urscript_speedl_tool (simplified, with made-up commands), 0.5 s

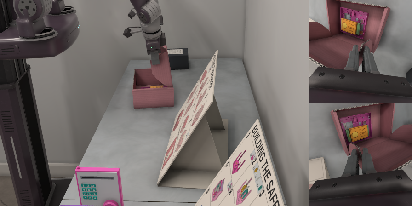R -22 469 1411, 5 90 44, -4 -44 90, 14. L -25 470 1631, 6 89 -45, 3 44 90, 14. Base. Camera 666, -2 42 91, 100 5 0

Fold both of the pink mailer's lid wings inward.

right: speedl(in_tool([0.102, -0.027, 0.060, 0.01, -0.15, 0.00]), a=5)
right: rq_move(230)
left: speedl(in_tool([0.099, 0.028, 0.060, -0.01, -0.14, 0.00]), a=5)
left: rq_move(230)
set_base([0.000, 0.000, 0.000])
